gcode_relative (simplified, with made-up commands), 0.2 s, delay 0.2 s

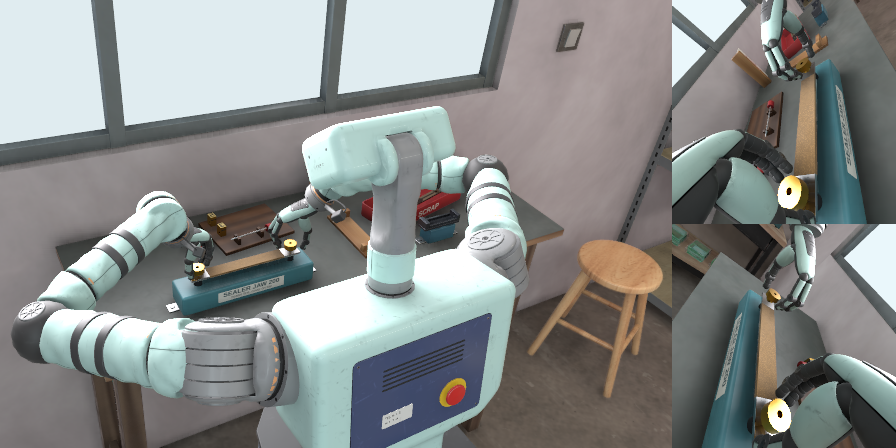R 518 -106 940, 0 0 -100, 54 84 0, 40, tips 13 13 104, 18 65 105, 4 66 105. L 520 104 941, 0 1 -100, -61 79 1, 40, tips 13 -13 104, 18 -66 106, 3 -66 106. Base. Camera -500 469 1787, 69 -46 -56, -51 -86 9

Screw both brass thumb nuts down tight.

T1 G91 G1 X0.1 Y0.2 Z0.3 A0.2 B-0.4 C2.0 S40.1
T2 G91 G1 X0.9 Y-0.9 Z0.1 A0.1 B0.1 C18.1 S39.7
